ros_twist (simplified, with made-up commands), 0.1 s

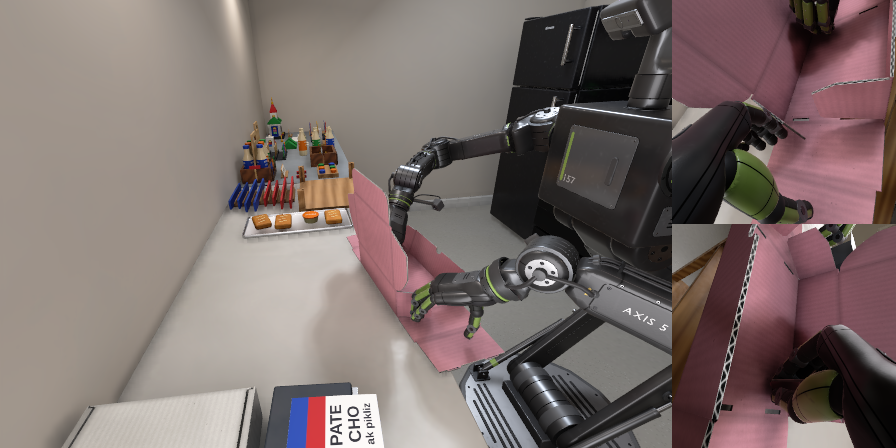R 530 -83 860, 43 -7 -90, 19 98 1, 0, tips 14 42 124, 20 54 125, 4 53 125, -12 53 120, -28 54 108. L 465 177 878, 9 -9 -99, -74 66 -13, 72, tips 15 -3 125, 20 -90 126, 4 -90 125, -12 -91 122, -27 -93 108. Base. Camera 688 616 1312, -6 -90 -44, -99 9 -5

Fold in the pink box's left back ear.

right_twist: {linear: {x: 0.000, y: 0.000, z: 0.000}, angular: {x: 0.00, y: 0.00, z: 0.00}}
right_gripper: {position: 0.000}
right_thumb: {thumb_x: 0.000, thumb_y: 0.000, thumb_z: 0.000}
right_index: {index_x: 0.000, index_y: 0.000, index_z: 0.000}
right_middle: {middle_x: 0.000, middle_y: 0.000, middle_z: 0.000}
right_ring: {ring_x: 0.000, ring_y: 0.000, ring_z: 0.000}
right_little: {little_x: 0.000, little_y: 0.000, little_z: 0.000}
left_twist: {linear: {x: -0.038, y: -0.182, z: -0.002}, angular: {x: -0.01, y: -0.02, z: 0.54}}
left_gripper: {position: 0.072}
left_thumb: {thumb_x: 0.000, thumb_y: 0.000, thumb_z: 0.000}
left_index: {index_x: 0.000, index_y: 0.000, index_z: 0.000}
left_middle: {middle_x: 0.000, middle_y: 0.000, middle_z: 0.000}
left_ring: {ring_x: 0.000, ring_y: 0.000, ring_z: 0.000}
left_little: {little_x: 0.000, little_y: 0.000, little_z: 0.000}
cmd_vel: {linear: {x: 0.000, y: 0.000}, angular: {z: 0.00}}
